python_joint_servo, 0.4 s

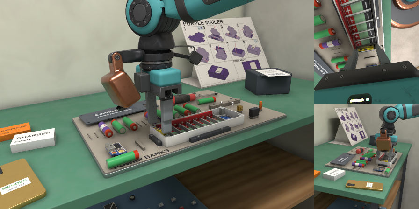R joints -26 -16 121 0 75 -62, 443 186 904, 0 0 -100, -100 4 0, 53. Camera 25 431 1106, 82 -47 -32, -51 -86 -5
arm.servo_j([-0.454, -0.276, 2.106, -0.001, 1.306, -1.073])
arm.gripper.move(0.053)

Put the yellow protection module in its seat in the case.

arm.servo_j([-0.453, -0.277, 2.102, -0.001, 1.311, -1.075])
arm.gripper.move(0.020)
